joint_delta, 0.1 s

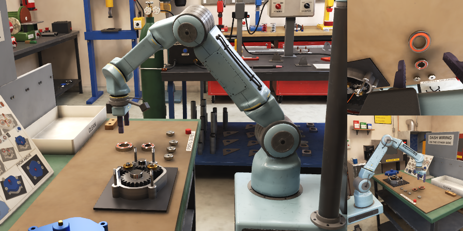R joints -9 32 -29 98 1 64 -45, 563 -100 97, 0 0 -100, 0 -100 0, 72. Torso joints 468. Base. Camera 203 1221 563, 13 -95 -30, -99 -13 -3

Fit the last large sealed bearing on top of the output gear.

R519528512505528459495500 B500500500
